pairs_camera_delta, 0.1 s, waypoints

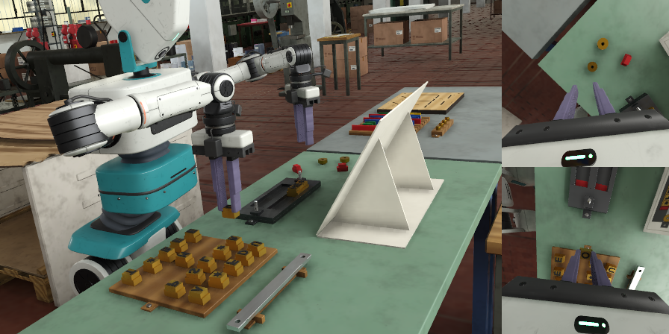R -47 84 1167, 9 95 28, 86 7 -51, 24. L 168 -86 1646, 10 95 30, 43 23 -87, 38. Camera 496, -10 -95 -30

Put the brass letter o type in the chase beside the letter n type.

R: position x=+53 y=-28 z=+72 rotation rx=+0.6 ry=-0.9 rz=-0.6 grip=-9 | L: position x=+0 y=+0 z=+0 rotation rx=-0.1 ry=+0.0 rz=+0.1
